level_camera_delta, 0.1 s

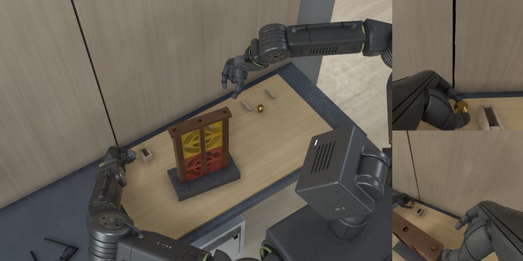R 40 955 833, -25 90 -36, -45 22 87, 24, tips 13 15 104, 13 65 105, 5 37 63, -8 34 56, -18 33 50. L -268 1248 836, 46 75 48, 73 0 -69, 9, tips 13 -24 104, 13 -54 105, 6 -36 57, -9 -34 52, -17 -33 47. Base. Camera 1304, -4 80 59, 100 5 0

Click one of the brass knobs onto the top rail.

R500500500500500500501t500500500i500501500m500500500r500500500l500500500 L509437482500503500491t501488497i501511496m500500497r500500498l500500498 B500500500
